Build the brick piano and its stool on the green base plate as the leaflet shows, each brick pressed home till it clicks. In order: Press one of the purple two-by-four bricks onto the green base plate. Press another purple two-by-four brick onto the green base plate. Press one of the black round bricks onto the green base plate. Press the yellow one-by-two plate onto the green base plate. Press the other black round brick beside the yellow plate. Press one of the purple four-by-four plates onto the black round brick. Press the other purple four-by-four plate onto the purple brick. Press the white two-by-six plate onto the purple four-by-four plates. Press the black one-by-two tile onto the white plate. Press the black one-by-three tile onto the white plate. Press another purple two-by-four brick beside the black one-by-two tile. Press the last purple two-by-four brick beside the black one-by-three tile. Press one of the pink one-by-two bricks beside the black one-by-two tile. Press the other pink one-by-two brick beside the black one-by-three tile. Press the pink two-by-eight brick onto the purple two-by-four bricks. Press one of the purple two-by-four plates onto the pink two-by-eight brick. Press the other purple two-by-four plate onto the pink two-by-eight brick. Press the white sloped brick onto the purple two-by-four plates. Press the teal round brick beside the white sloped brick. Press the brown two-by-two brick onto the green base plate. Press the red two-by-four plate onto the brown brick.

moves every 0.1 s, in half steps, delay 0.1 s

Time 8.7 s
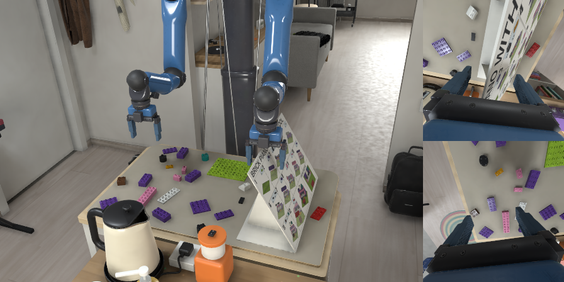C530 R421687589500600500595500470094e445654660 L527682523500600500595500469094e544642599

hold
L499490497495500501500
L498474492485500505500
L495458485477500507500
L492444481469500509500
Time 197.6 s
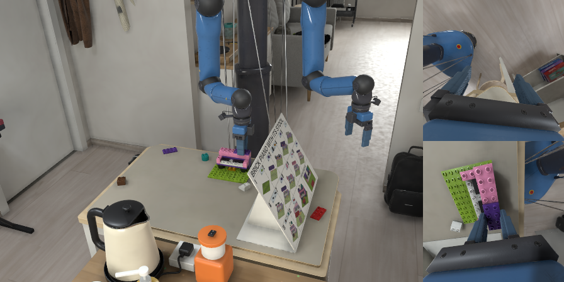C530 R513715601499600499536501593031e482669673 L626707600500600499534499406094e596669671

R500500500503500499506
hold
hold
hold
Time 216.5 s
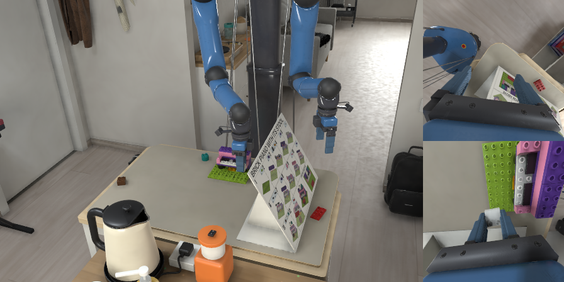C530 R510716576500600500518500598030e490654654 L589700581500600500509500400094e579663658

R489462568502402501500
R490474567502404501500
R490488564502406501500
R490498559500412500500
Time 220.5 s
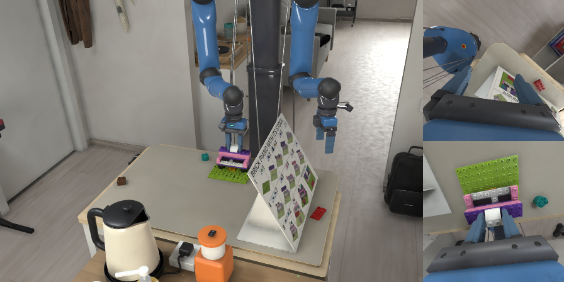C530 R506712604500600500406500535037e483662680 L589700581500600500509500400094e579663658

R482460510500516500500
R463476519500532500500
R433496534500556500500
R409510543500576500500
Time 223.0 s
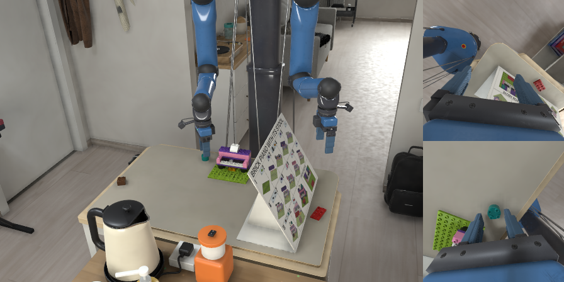C530 R474725619500600500473500596046e481663699 L589700581500600500509500400094e579663658

R500526500
R500524500
R500518500
R500510500
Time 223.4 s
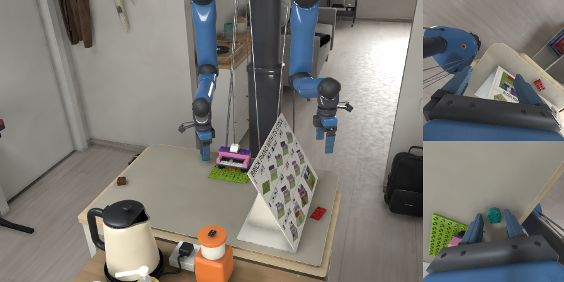C530 R474730619500600500473500596046e481663698 L589700581500600500509500400094e579663658

R500504500
hold
R500500500502500501460
R500500500502500501460
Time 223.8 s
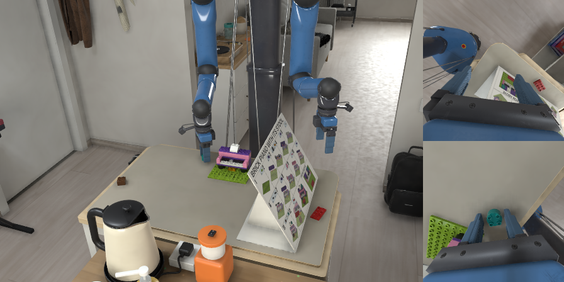C530 R474731619500600500473500596046e481663698 L589700581500600500509500400094e579663658

R500500500500500500460
hold
R499500502500500500460
R499500502500500500469
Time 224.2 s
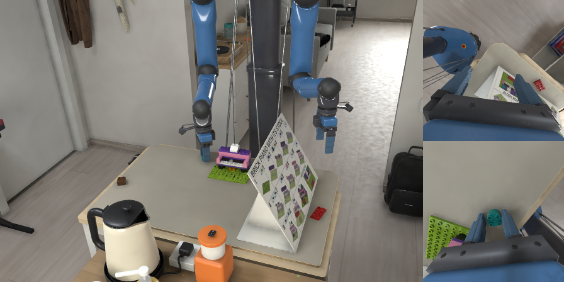C530 R474731619500600500473500596031e481663698 L589700581500600500509500400094e579663658

hold
hold
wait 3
R505472499
R513442494500504500500
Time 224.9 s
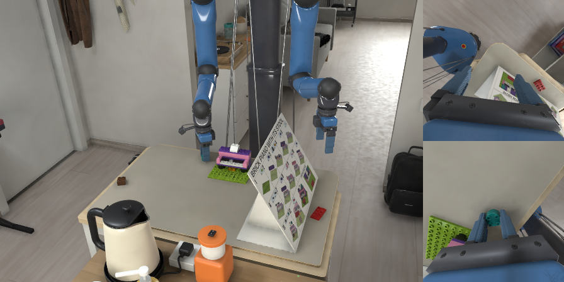C530 R474731619500600500473500596030e481663698 L589700581500600500509500400094e579663658

R529420487500512500500
R546410478501520498500
R556416473501524498500
R562432470501528498500
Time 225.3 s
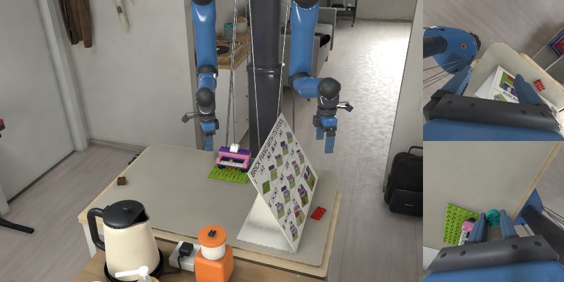C530 R480715616500600500482500598030e480663696 L589700581500600500509500400094e579663658

R576450464500534500500
R591464457500538500500
R601482453501542498500
R598496454501542498500
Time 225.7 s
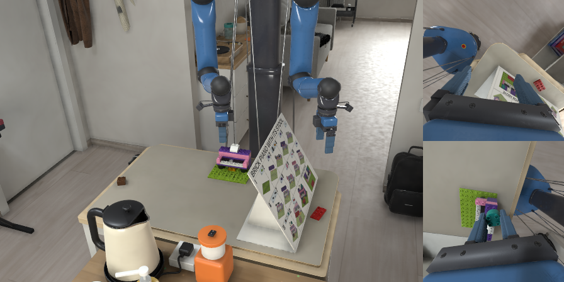C530 R497703608499600500507500600030e482663685 L589700581500600500509500400094e579663658

R578508463501534498500
R556518473498524499500
R533530485498514499500
R517534491498508499500
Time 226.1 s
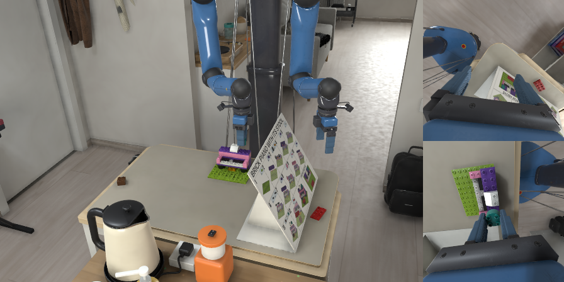C530 R514705600499600500532500595030e487661674 L589700581500600500509500400094e579663658

R507522497
hold
hold
hold
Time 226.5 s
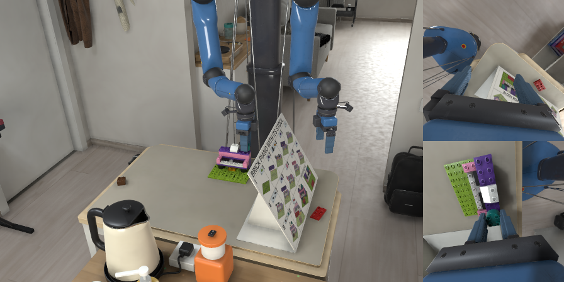C530 R517709599500600500535500594030e488661673 L589700581500600500509500400094e579663658

hold
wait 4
R500504500502500501500
R500508500
R500508500
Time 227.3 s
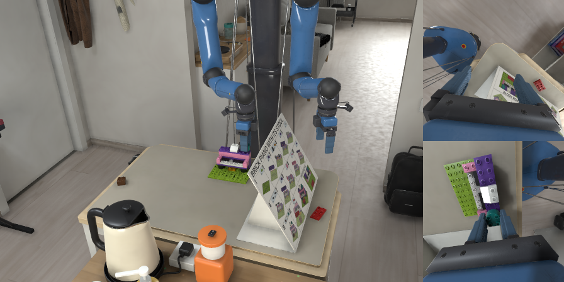C530 R516710599500600500535500594030e488661673 L589700581500600500509500400094e579663658

R500508500
R500512500
R500518500
R500522500
